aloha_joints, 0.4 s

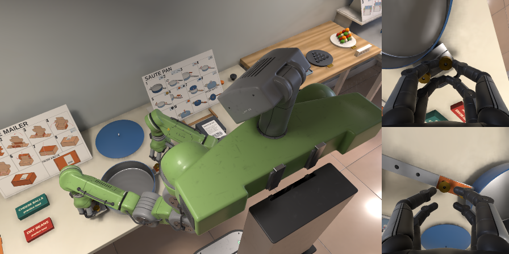R joints -39 30 15 63 129 137 50, 495 137 910, 0 0 -100, -45 89 0, 32, tips 18 -24 147, 18 24 146, -18 24 146, -18 -24 147. L joints 42 2 44 59 131 133 58, 424 505 881, 0 0 -100, -86 51 0, 18, tips 19 17 145, 18 -17 146, -18 -3 146, -18 6 145. Torso joints 760. Base. Camera -262 354 2041, 57 -28 -77, -48 -88 -3
[0.730, 0.043, 0.768, 1.028, 2.285, 2.323, 1.020, 0.14, 0.019, 0.017, 0.145, 0.018, -0.017, 0.146, -0.018, -0.003, 0.146, -0.018, 0.006, 0.145, -0.676, 0.518, 0.256, 1.103, 2.245, 2.385, 0.877, 0.25, 0.018, -0.024, 0.147, 0.018, 0.024, 0.146, -0.018, 0.024, 0.146, -0.018, -0.024, 0.147, 0.760, 0.000, 0.000, 0.000]

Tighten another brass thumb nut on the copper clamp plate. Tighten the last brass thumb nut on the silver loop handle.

[0.740, 0.050, 0.738, 1.065, 2.268, 2.349, 1.233, 0.02, 0.018, -0.006, 0.134, 0.020, 0.017, 0.126, -0.018, 0.030, 0.122, -0.018, -0.026, 0.123, -0.673, 0.530, 0.202, 1.091, 2.311, 2.288, 0.947, 0.25, 0.018, -0.024, 0.147, 0.018, 0.024, 0.146, -0.018, 0.024, 0.146, -0.018, -0.024, 0.146, 0.760, 0.000, 0.000, 0.000]
